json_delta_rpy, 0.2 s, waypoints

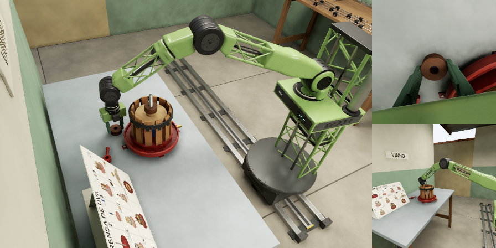R 1102 -59 817, 0 0 -100, -97 -24 0, 54. Base. Camera 1133 938 1819, -26 -66 -70, -95 31 7

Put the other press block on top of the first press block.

{"arm": {"position": {"x": 0.0, "y": 0.0, "z": 5.0}, "grip": 0.39}}
